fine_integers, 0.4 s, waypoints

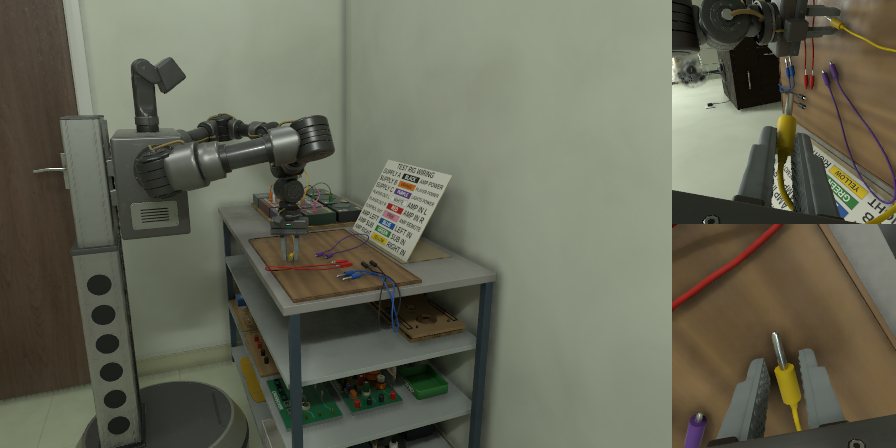R 425 -136 23, 0 0 -100, -91 41 0, 25. L 527 102 244, -2 -90 -43, 29 40 -87, 14. Base. Camera 39 -1516 501, 35 90 -26, 93 -36 0
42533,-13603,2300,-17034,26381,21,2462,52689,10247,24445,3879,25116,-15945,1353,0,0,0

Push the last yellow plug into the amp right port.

42549,-13597,2286,-17035,26382,22,1962,52663,10213,24434,3876,25124,-15937,14,0,-1,2
